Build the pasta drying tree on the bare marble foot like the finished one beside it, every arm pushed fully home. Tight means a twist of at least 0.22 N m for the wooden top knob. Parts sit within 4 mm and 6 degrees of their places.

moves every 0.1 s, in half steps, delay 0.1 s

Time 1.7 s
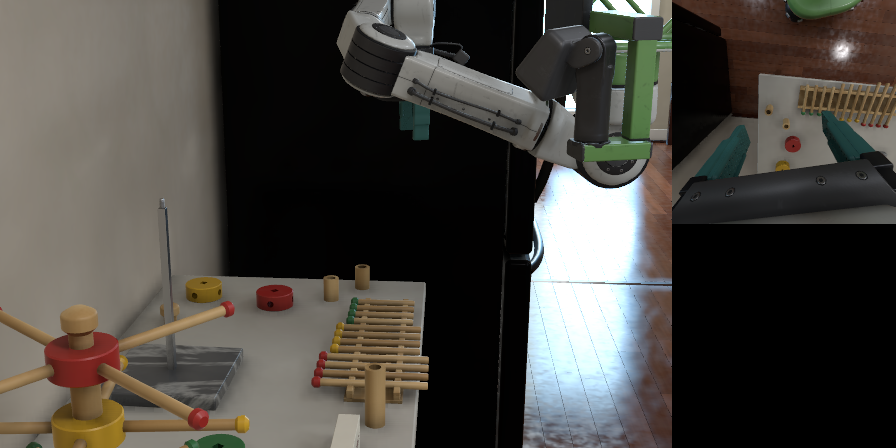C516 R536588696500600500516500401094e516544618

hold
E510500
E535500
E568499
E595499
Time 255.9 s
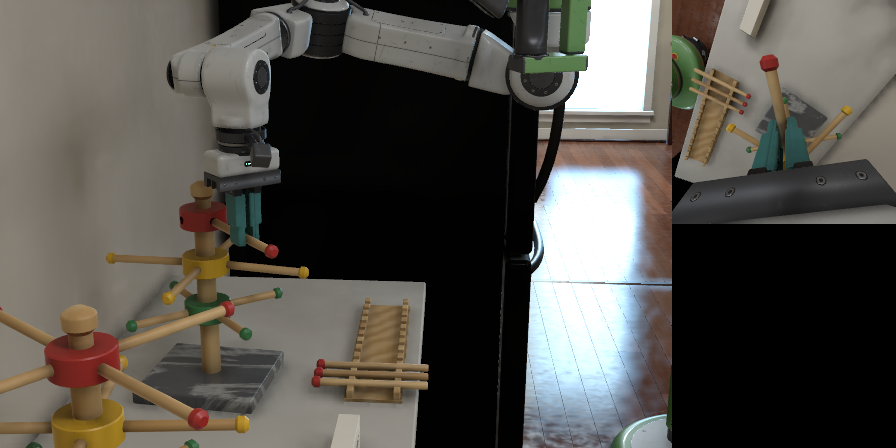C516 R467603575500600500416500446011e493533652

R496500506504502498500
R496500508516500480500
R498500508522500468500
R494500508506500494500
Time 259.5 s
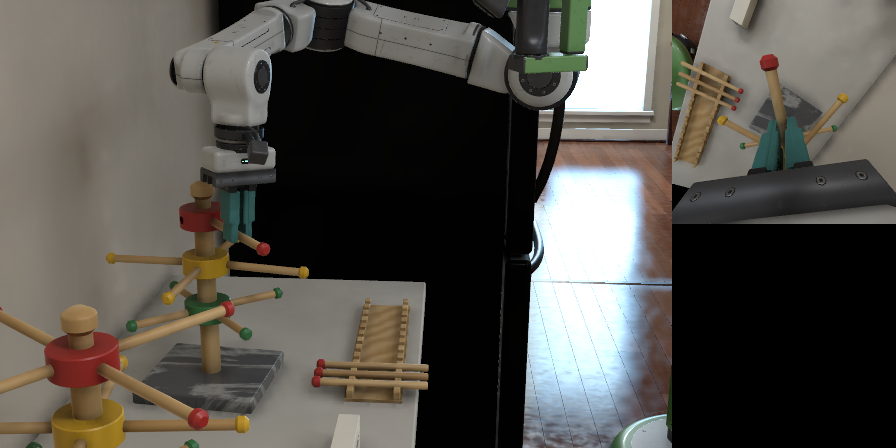C516 R464603579490599494416489446011e494531657

R492496506473500544500
R496498508494502510500
R496500510520502474500
R498500510533502455500
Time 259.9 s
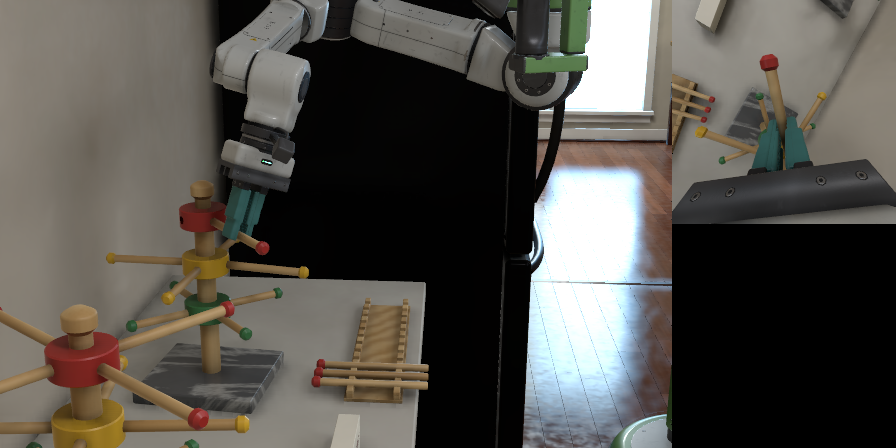C516 R463603579474595483420469449011e498527668

R498500510535500451500
R498498510533500451500
R498498510529500458500
R496500510508500492500
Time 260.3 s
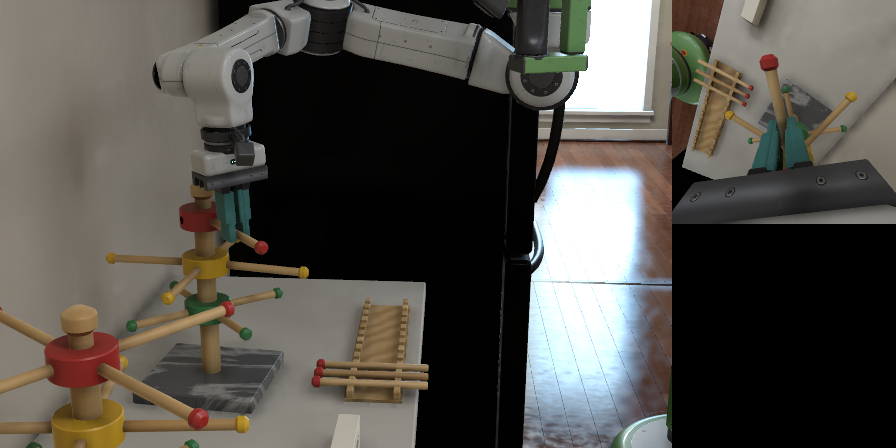C516 R464603580513599507416515447011e493533649

R492500508484500528500
R490500510473500548500
R488500510471500552500
R488498510469500552500
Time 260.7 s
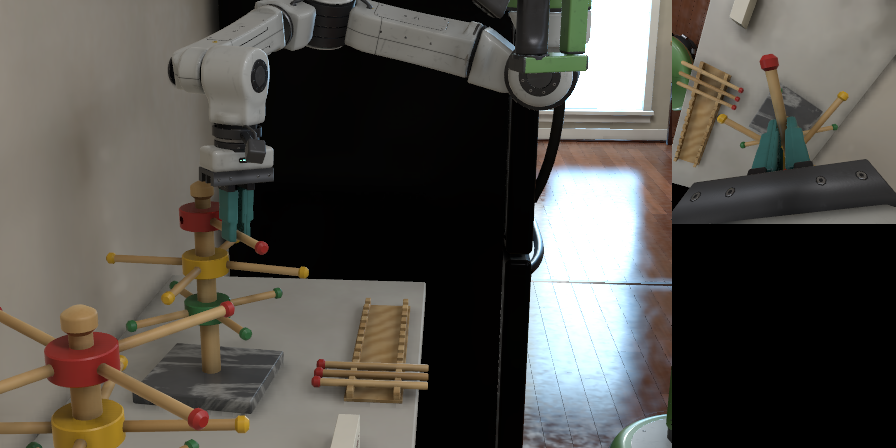C516 R463603579486599491417484447011e496528662

R490496510473502544500
R492498510496502512500
R494500512520502476500
R494502512533502455500
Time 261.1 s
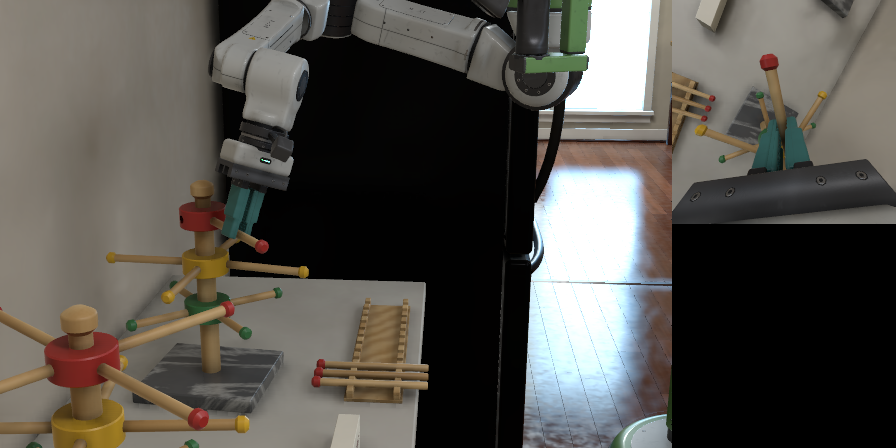C516 R463603579478596485419473448011e498527666

R498500512533502455500
R504500502522500470500
R506500496508498488500
R506498496
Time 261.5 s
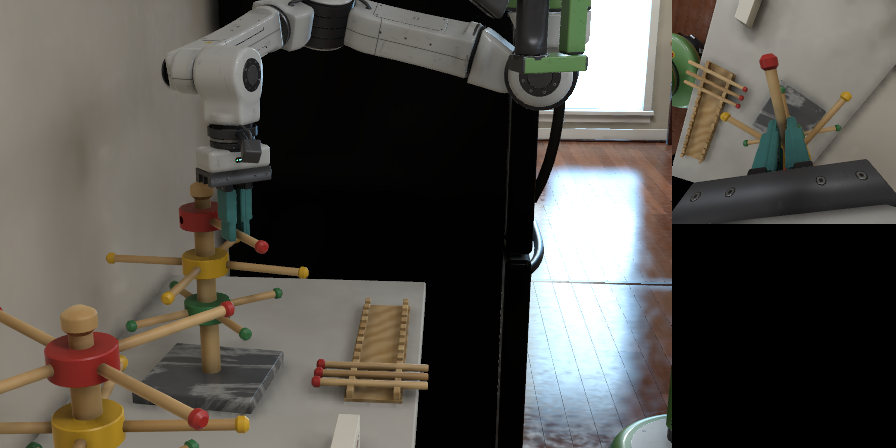C516 R463603580500600499416500446011e494530656

hold
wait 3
R504498496500500498511
hold
hold
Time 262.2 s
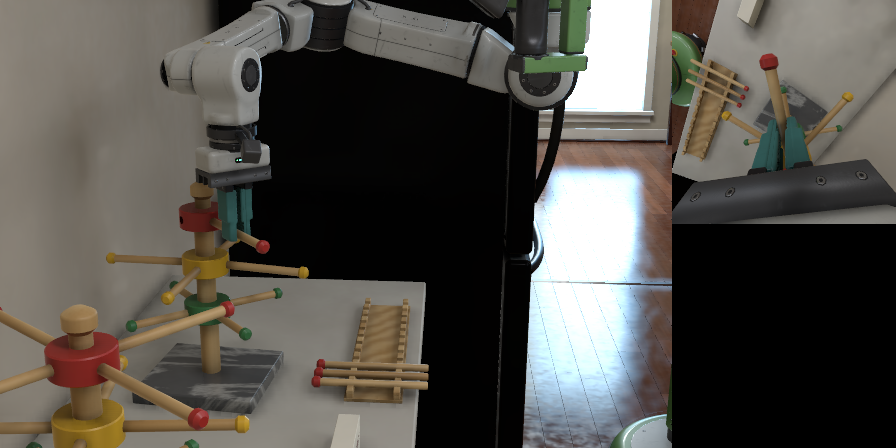C516 R464603580501600500416500445011e494530655

hold
hold
hold
R500496500
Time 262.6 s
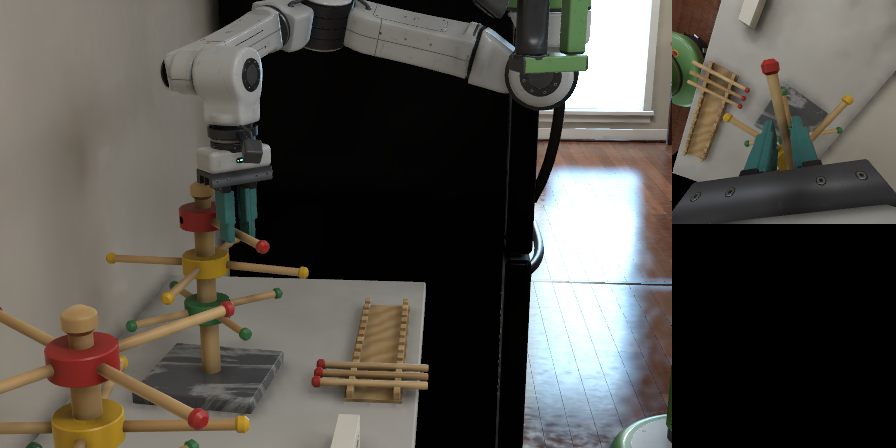C516 R464602579501600499416501445022e494530655

R500490500
R502476502
R502464502500502502500
R506460504500506502500
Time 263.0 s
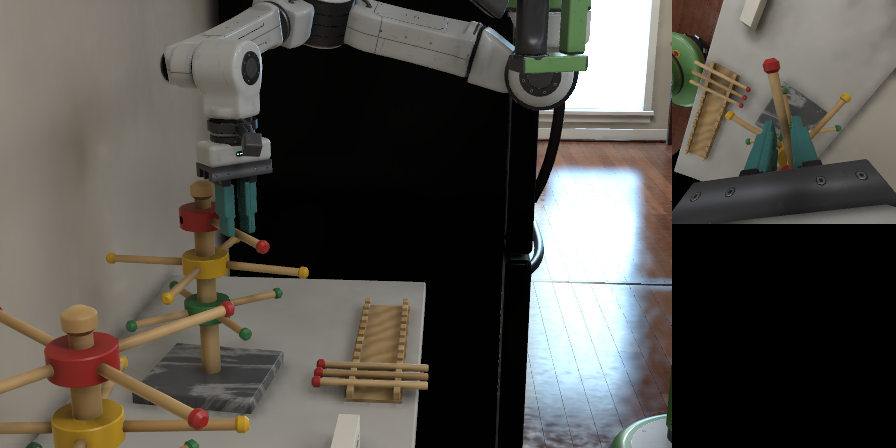C516 R464599579501600499416500445022e494529655

R514468506500512500500
R526484512498524500500
R538506517498534500500
R548524523496546500500
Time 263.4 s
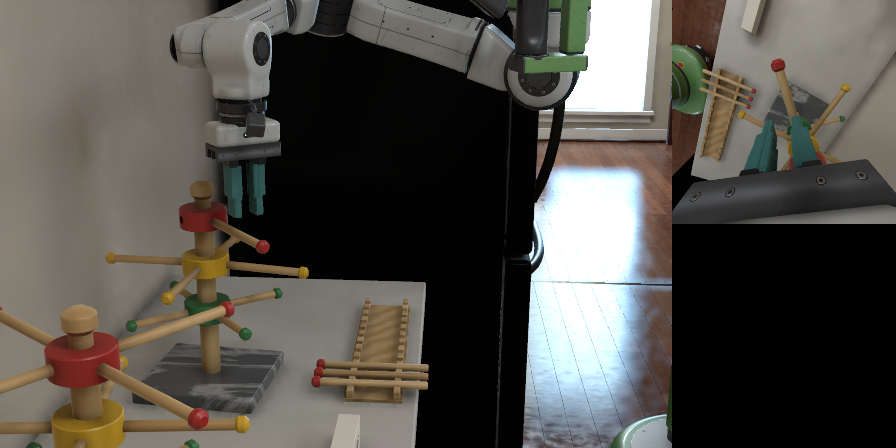C516 R468594581500600498410499457022e496524658

R556534525494560500500
R562536527494572498500
R564538527492580498500e513508546
R562538527492584502500e513508546
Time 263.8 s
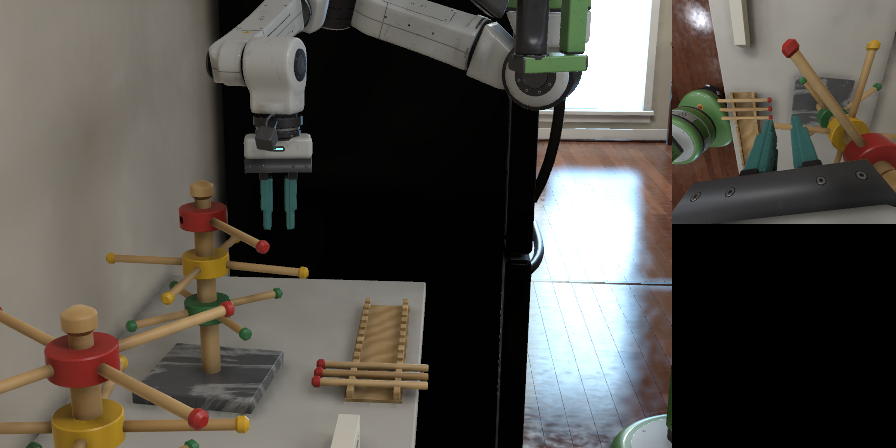C516 R482603587498600494400499509022e500523669

R562540529494586504500e512494530
R562544529496588504500
R560552529498588504500
R556562531498586506500e496500488
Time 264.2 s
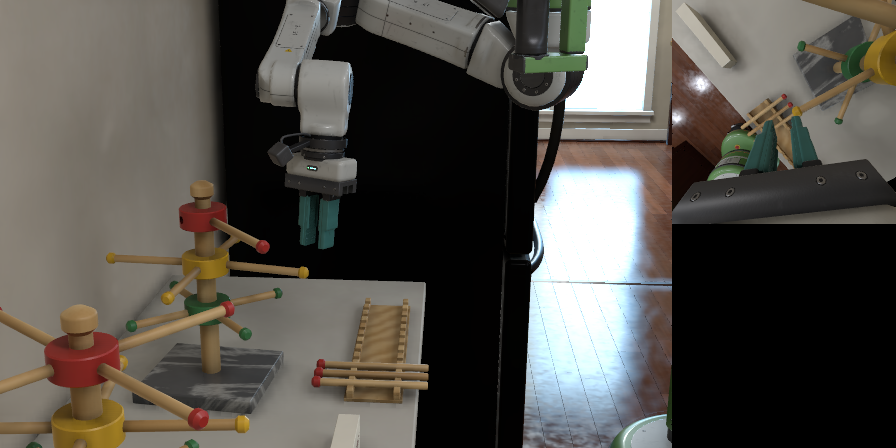C516 R495612593490599494425497566022e502520672

R550570529496584506500e486536494
R546582527494584506500e478562492
R544594527494582506500e474572484
R546602527494574508500
